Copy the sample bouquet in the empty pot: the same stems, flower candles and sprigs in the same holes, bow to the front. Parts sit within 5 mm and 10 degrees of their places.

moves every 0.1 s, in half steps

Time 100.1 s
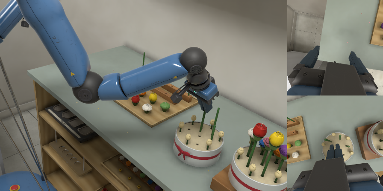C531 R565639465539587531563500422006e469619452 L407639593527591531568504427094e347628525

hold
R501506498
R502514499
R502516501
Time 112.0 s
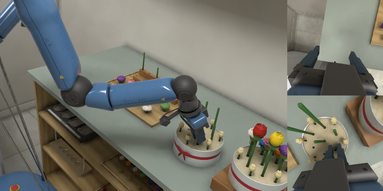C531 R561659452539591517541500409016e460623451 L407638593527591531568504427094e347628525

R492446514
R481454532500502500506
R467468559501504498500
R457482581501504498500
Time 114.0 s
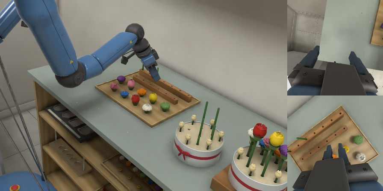C531 R527657548546588513528499404022e450622479 L407638593527591531568504427094e347628525

R488508603502504499500
R488508603502502499500
R491508599501502498500
R495506594501504498500
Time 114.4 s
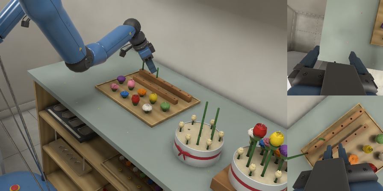C531 R525659571548587512525499403022e454615494 L407638593527591531568504427094e347628525

R496504576
R498504553502500499500
R499502525
R500498506
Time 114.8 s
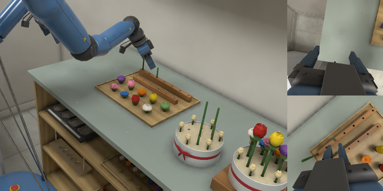C531 R525659581549587512524500403022e456609504 L407639593527591531568504427094e347628525

hold
hold
R518516503
R535528508500502500500
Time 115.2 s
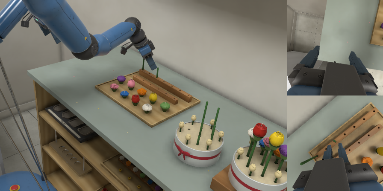C531 R527662581548587512524500403022e457608504 L407638593527591531568504427094e347628525

R539530509
R533524507
R520514503
hold
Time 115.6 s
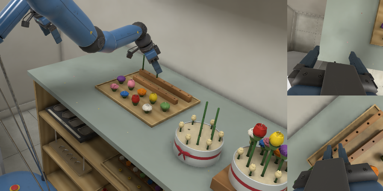C531 R533666582548587512524500403022e462603509 L408639593527591531568504427094e347628525

hold
R498498499500500500478
hold
hold
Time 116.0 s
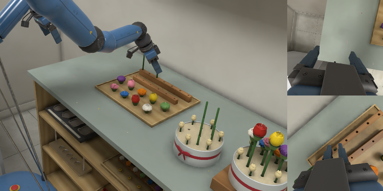C531 R533666582548587512524500403022e462603509 L407639593527591531568504427094e347628525

hold
hold
hold
hold
hold
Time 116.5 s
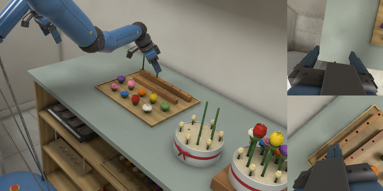C531 R533666582548587512524500403006e462603509 L407639593527591531568504427094e347628525

R500474500
R501448498
R503436482
R506436464
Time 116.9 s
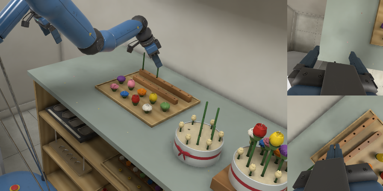C531 R533657581548587512524500403006e462605506 L408639593527591531568504427094e347628525

R512446435
R515460409
R516472397
R517478393
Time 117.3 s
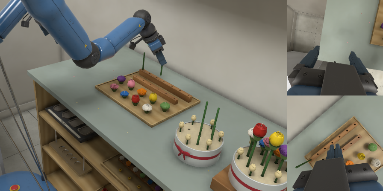C531 R536647563548587512524501403006e460613494 L408639593527591531568504427094e347628525

R517484393
R517488393
R517490393
R518490391
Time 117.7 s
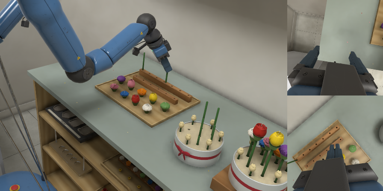C531 R540644540549587512524501403006e457620481 L407639593527591531568504427094e347628525

R518490391
R517490393
R517492395
R517492395
